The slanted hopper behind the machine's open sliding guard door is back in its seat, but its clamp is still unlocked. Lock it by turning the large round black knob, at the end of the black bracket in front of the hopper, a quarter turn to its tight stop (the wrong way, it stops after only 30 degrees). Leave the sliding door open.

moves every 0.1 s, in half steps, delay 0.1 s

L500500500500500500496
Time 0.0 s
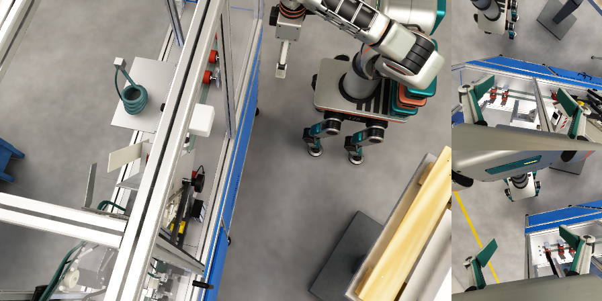C569 R576722515500600500477500403144e620695577 L533725408500600500477500403144e604699388

L497510490496502501500
L490526472487504503493
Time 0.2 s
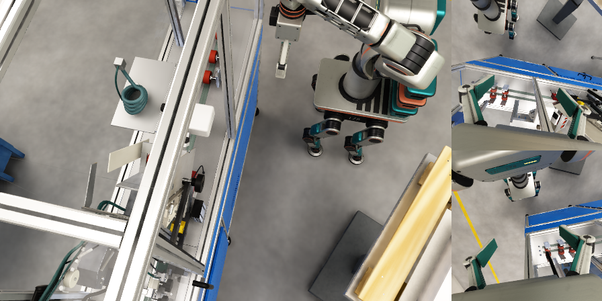C569 R576722515500600500477500403144e620695577 L533725408500600500477500403144e604699388

L484546449478508508500
L476564427468510511496
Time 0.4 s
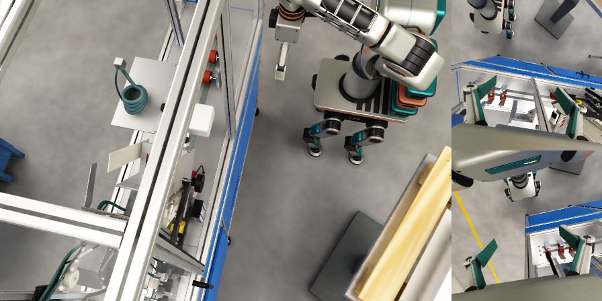C569 R576722515500600500477500403144e620695577 L532727406499600496476496403137e604699387

L469576412463514515500
L462580404460516518496
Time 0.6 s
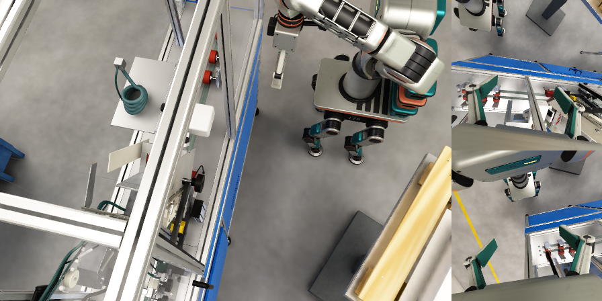C569 R576722515500600500477500403144e620695577 L530733400496599487474486404133e605701384

L460578401458520519500e512550430
L458576399458520522496
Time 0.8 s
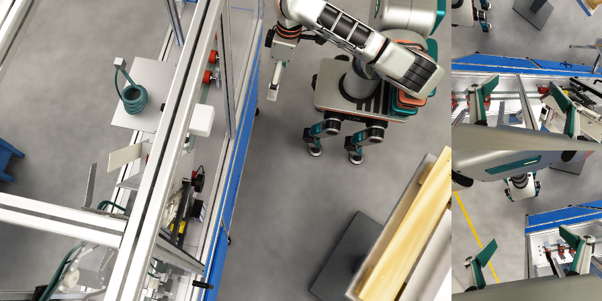C569 R576722515500600500477500403144e620695577 L527739392490597476470474408129e606704379

L457572401461522522500
L455568402462524523496
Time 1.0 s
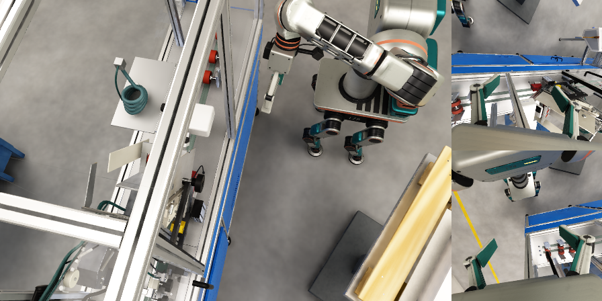C569 R576722515500600500477500403144e620695577 L523745383483592466467462414125e607709373

L457562404464526525500
L456560406466528525497
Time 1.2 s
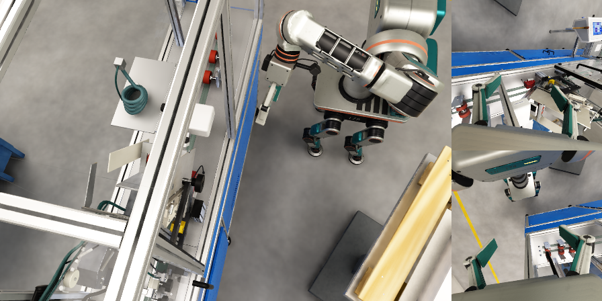C569 R576722515500600500477500403144e620695577 L520751375474587458464451420121e609714367

L456554409469530528500
L456552412470530527496
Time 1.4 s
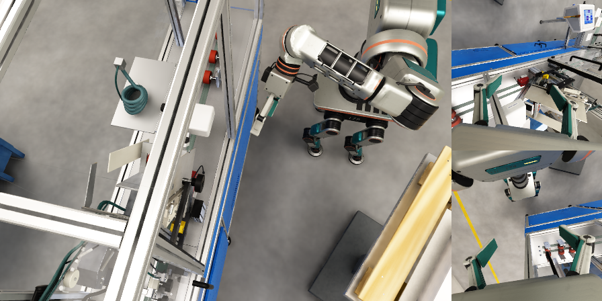C569 R576722515500600500477500403144e620695577 L516756367465581453462441428118e611720361

L457546416473530527500
L456542422475532526500e536618437
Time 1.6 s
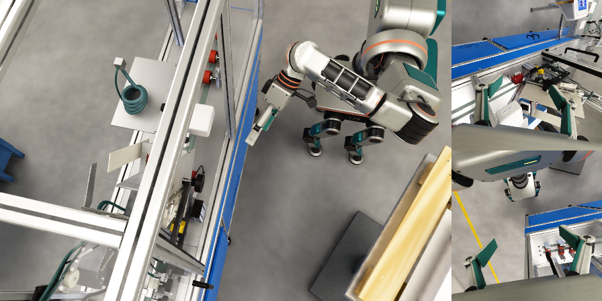C569 R576722515500600500477500403144e620695577 L512761358452572450461431439114e615733351

L457538426476532528496e552600450
L457536429476534528500e564576465
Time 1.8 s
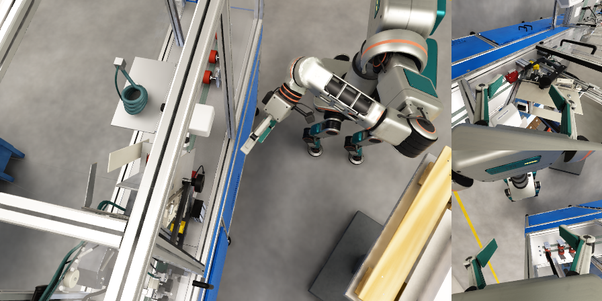C569 R576722515500600500477500403144e620695577 L509763353444566450461426445111e617738348

L460534432479534528496e572558474
L461532434479536528500
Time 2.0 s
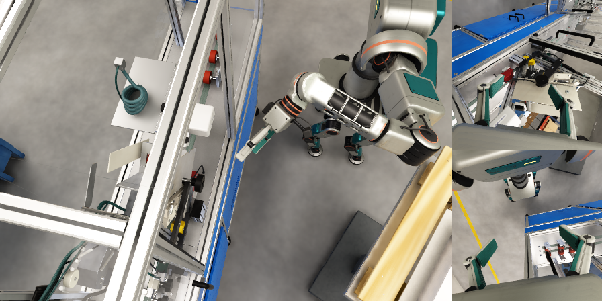C569 R576722515500600500477500403144e620695577 L505766348434558452462420454107e621745345

L464528434482538528497
L466528437483538527500
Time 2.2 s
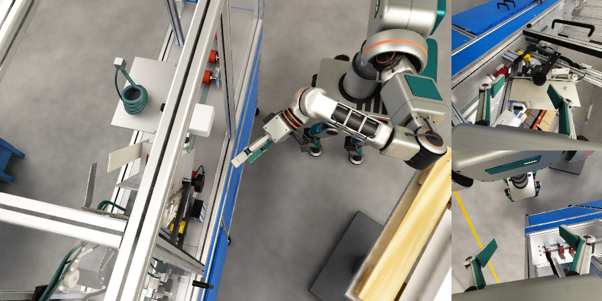C569 R576722515500600500477500403144e620695577 L501768343425550456465414463103e627750343

L469524440486538527496
L471522443486538527500
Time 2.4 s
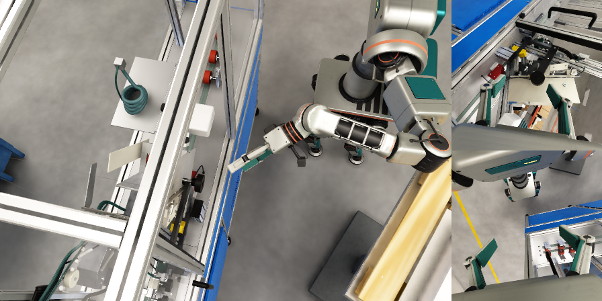C569 R577722515500600500477500403144e620695577 L498771338417542463468410470100e632753342

L474520446486540527496
L475518448488540526500
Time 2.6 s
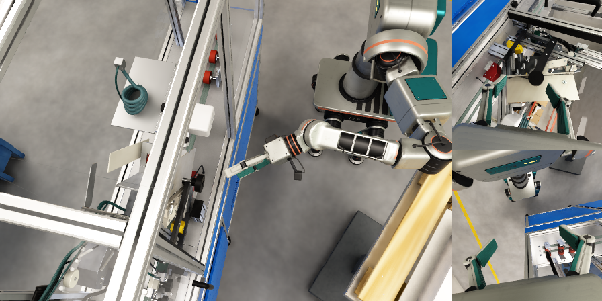C569 R576722515500600500477500403144e620695577 L495772334411534471471407477096e636756342

L477514454489538525500
L482510460491534523500
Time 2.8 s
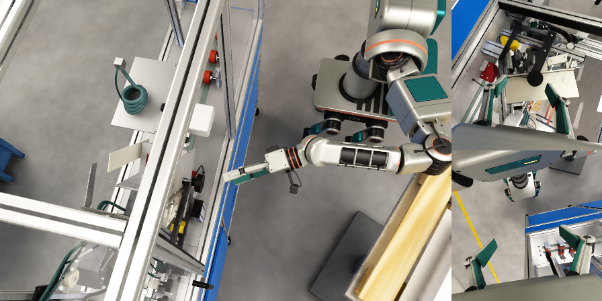C569 R577722515500600500477500403144e620695577 L493774330406527481476404484095e639758342

L486504465492530522500
L489500468492528522500e464416519
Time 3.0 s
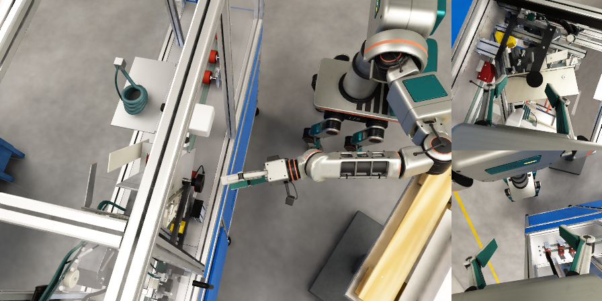C569 R576722515500600500477500403144e620695577 L491775328403521490480403488095e639757342

L486498470491532523500e446434516
L485502476489538525500
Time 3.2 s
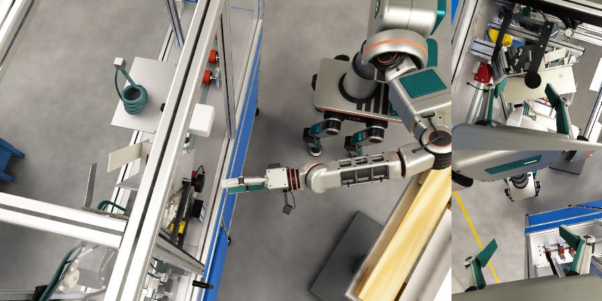C569 R577722515500600500477500403144e620695577 L491775325401515496485401491095e637750343

L489504483489538522500
L494506489491534518500
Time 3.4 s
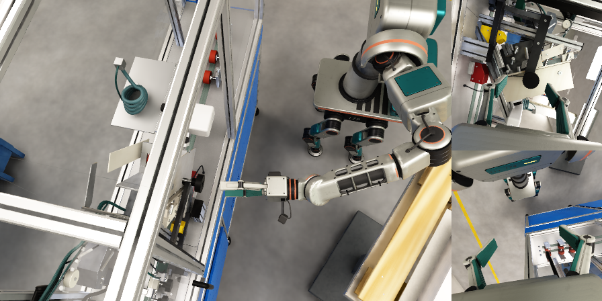C569 R576722515500600500477500403144e620695577 L489775322401508507492400495095e632746344

L496502495494528515500
L499502498496520511500
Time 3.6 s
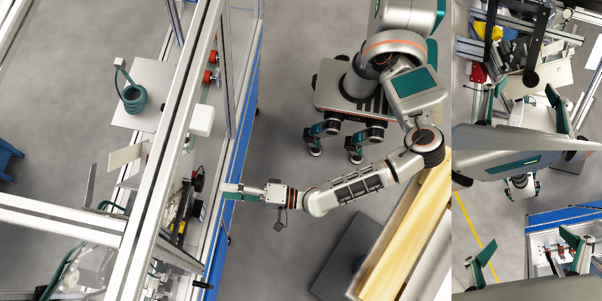C569 R576722515500600500477500403144e620695577 L489776322402503518497400499095e626749344

hold
hold
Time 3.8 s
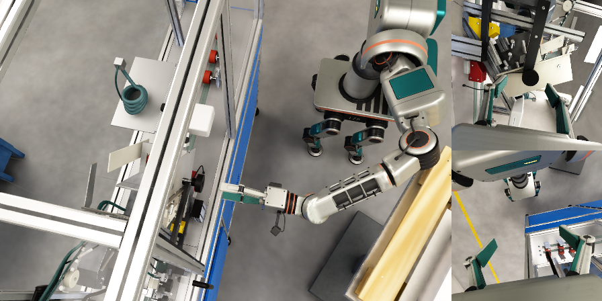C569 R576722515500600500477500403144e620695577 L488776322402501521499400499095e625750343

L500498500
L500498500498500501500
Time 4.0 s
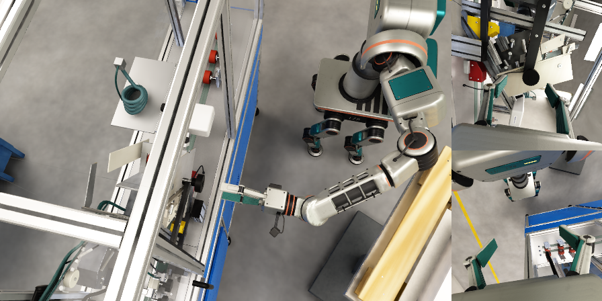C569 R576722515500600500477500403144e620695577 L488776321403500522500400500095e624751343

hold
hold
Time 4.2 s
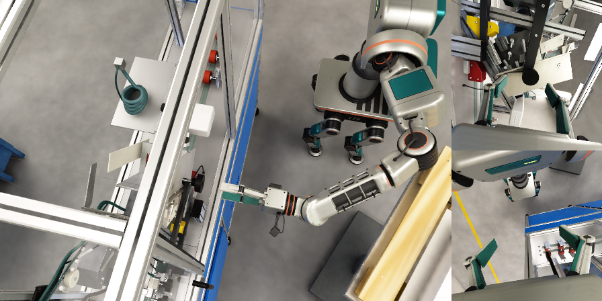C569 R576722515500600500477500403144e620695577 L488776322403500523500400500095e624751343

L482494507500500500495
L463488512500500500487
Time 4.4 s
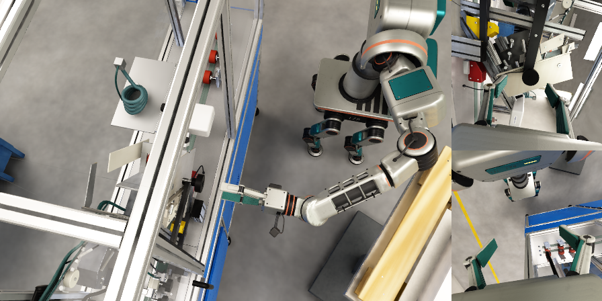C569 R576722515500600500477500403144e620695577 L488776321403500522500400500095e624751343

L441484520
L428484523500500500483
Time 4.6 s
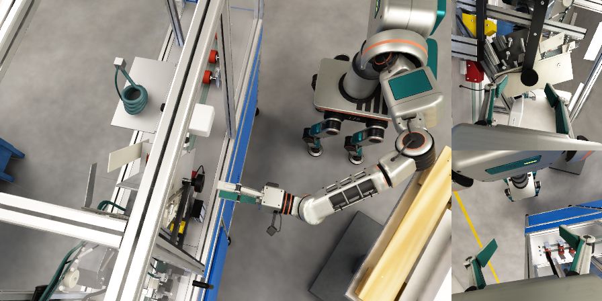C569 R577722515500600500477500403144e620695577 L485775323403500523500400500084e623751343

L427486521
L434490518500500500495
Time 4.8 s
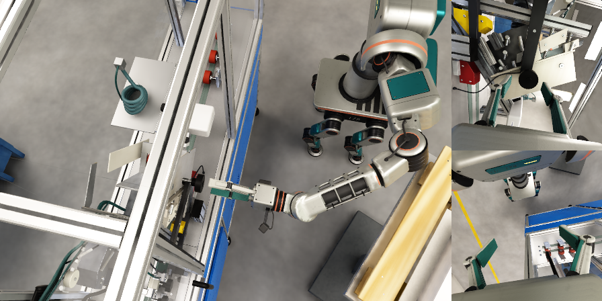C569 R576722515500600500477500403144e620695577 L479773325403500523500400500076e619753343

L449494511500498500500
L465498505
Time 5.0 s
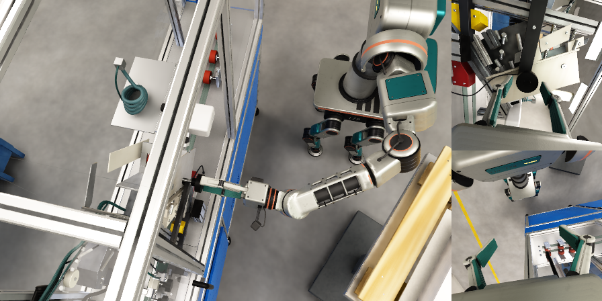C569 R576722515500600500477500403144e620695577 L474773326403500523500400500070e614755343

L481500502
hold
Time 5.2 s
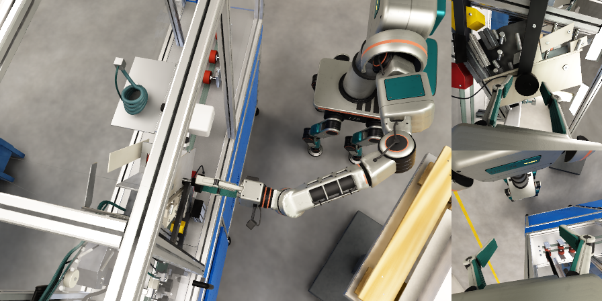C569 R576722515500600500477500403144e620695577 L471773327403500523500400500070e612756343

hold
L498500501500500500460
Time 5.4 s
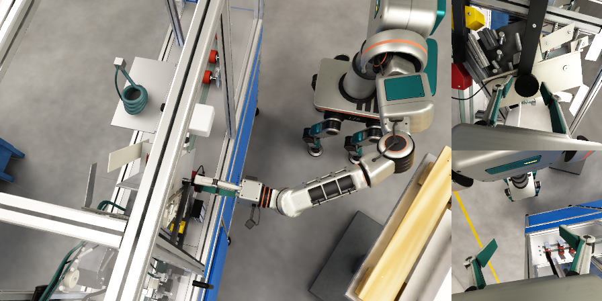C569 R576722515500600500477500403144e620695577 L470773327403500522500400500070e611757343

L500500500500500500460
L500500500500500500460
L500500500500500500460
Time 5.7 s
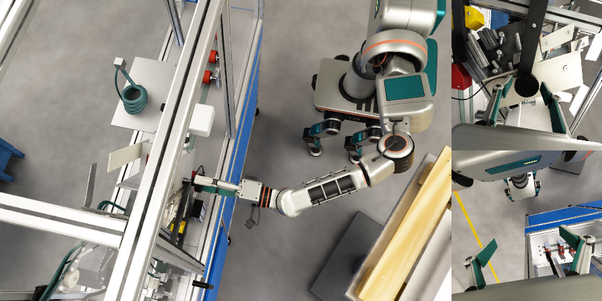C569 R576722515500600500477500403144e620695577 L470773327403500522500400500069e611757343

L500500500500500500460
L500500500500500500490
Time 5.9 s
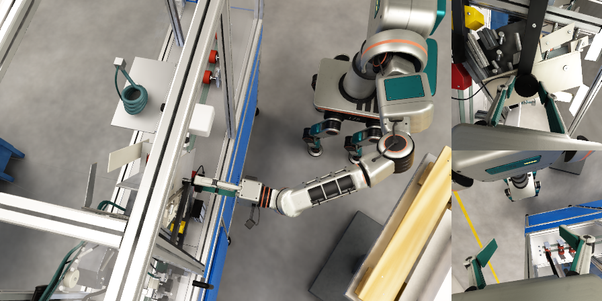C569 R576722515500600500477500403144e620695577 L470772327403500522500400500056e611757343

L500500500497500500490
L500500500478500505490
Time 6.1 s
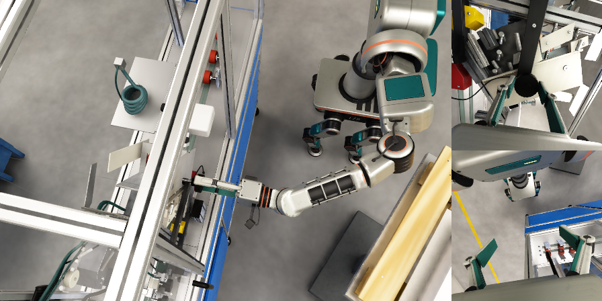C569 R576722515500600500477500403144e620695577 L470772327403500522500400500056e611757343

L500500500452500511500
L500500500419500518500
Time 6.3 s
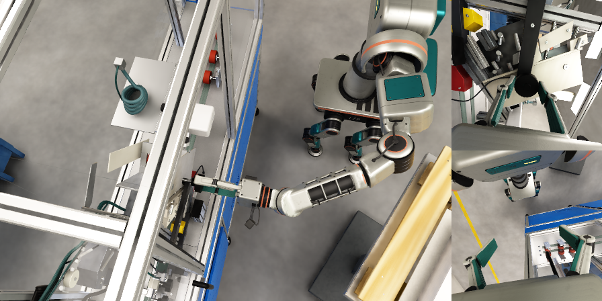C569 R576722515500600500477500403144e620695577 L470772327403500522501400506056e611757343

L500500500393500524500
L500500500375500528500
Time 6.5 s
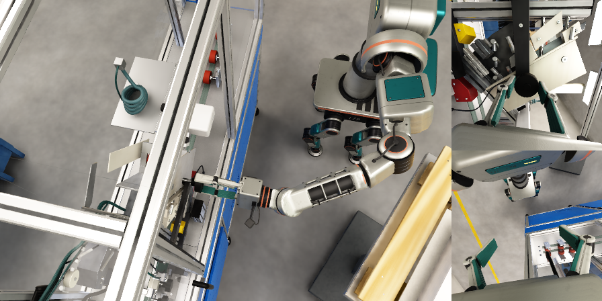C569 R576722515500600500477500403144e620695577 L470772327403500522507405529056e611758343

L500502500368500529500
L500502500371500529500
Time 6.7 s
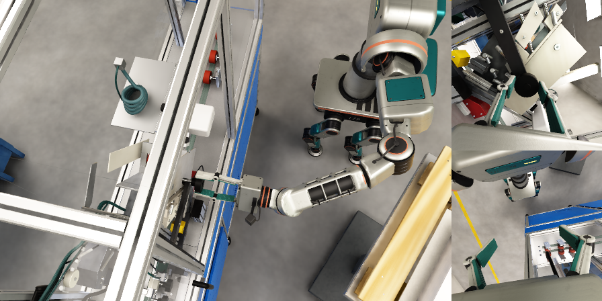C569 R576722515500600500477500403144e620695577 L470772327403500522514421560056e612759343

L500502500380500527500
L500502500399500522500
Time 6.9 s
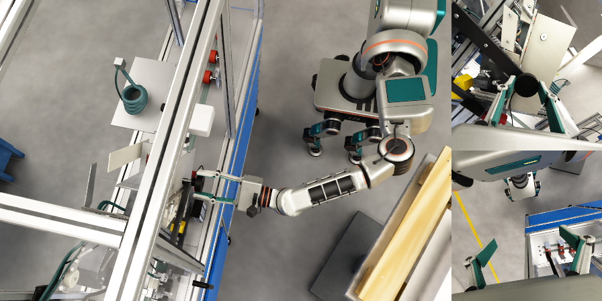C569 R577722515500600500477500403144e620695577 L470772327403500522519449584056e612760343

L500502500419500518500
L500502500442500512500
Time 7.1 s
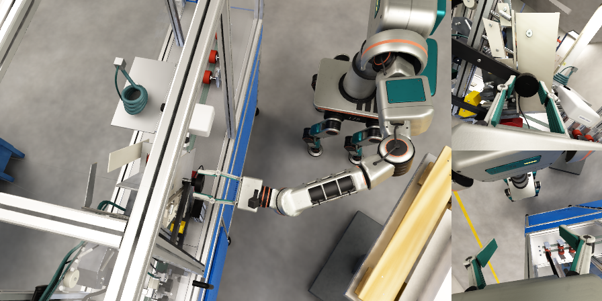C569 R577722515500600500477500403144e620695577 L470772327403500523522476595056e612761342

L500502500460500508500
L499502498475500505500
